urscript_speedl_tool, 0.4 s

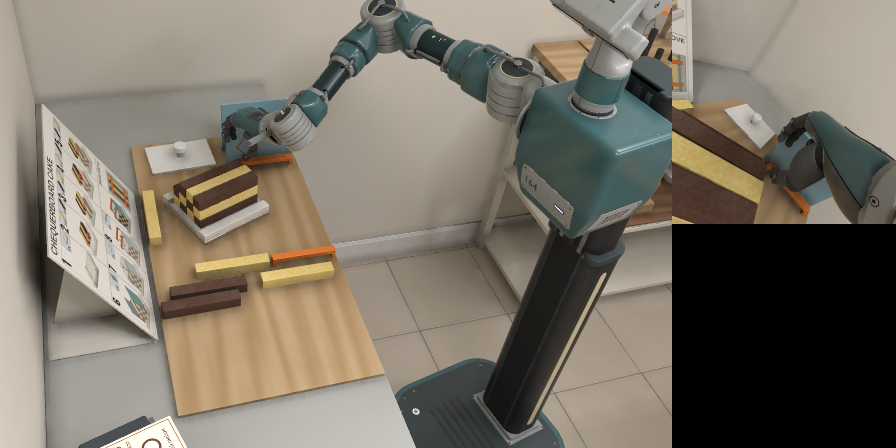R -121 1004 1295, -22 94 27, -62 -35 71, 41, tips 14 19 124, 24 74 125, 6 75 125, -10 40 66, -21 39 60. Base. Camera 1128, 7 68 73, 100 -10 0

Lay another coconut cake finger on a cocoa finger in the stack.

speedl(in_tool([0.039, 0.010, -0.055, 0.39, -0.01, -0.01]), a=5)
rq_move(146)
set_thumb([0.000, 0.000, 0.000])
set_index([0.000, 0.000, 0.000])
set_middle([0.000, 0.000, 0.000])
set_ring([0.000, 0.000, 0.000])
set_little([0.000, 0.000, 0.000])
set_base([0.000, 0.000, 0.000])
